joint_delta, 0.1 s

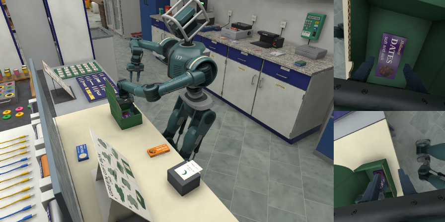R joints 91 63 -83 140 -92 93 -14, 329 -212 214, 17 -1 -99, -99 0 -17, 40. L joints 78 -2 -97 73 -100 80 -11, 444 -83 53, 0 -1 -100, 100 6 0, 67. Torso joints 428. Base. Camera 740 1242 906, -35 -77 -54, -91 42 -1

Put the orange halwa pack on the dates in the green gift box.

L543513529539530541522500
